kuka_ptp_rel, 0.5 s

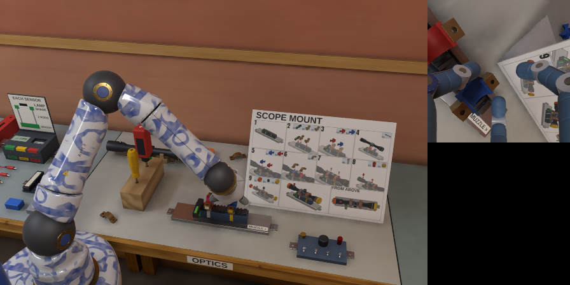R joints 19 36 -54 118 87 61 -65, 407 -359 95, 64 -2 -77, 37 -87 33, 45, tips 0 -31 146, 26 15 146, -26 15 147. Torso joints 487. Base. Camera -489 -524 915, 80 20 -57, 22 -98 -3

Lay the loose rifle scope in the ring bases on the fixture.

PTP_REL {A1 -16.73, A2 -2.36, A3 -1.83, A4 -2.57, A5 -5.53, A6 -9.84, A7 17.91}
GRIP(58.4)
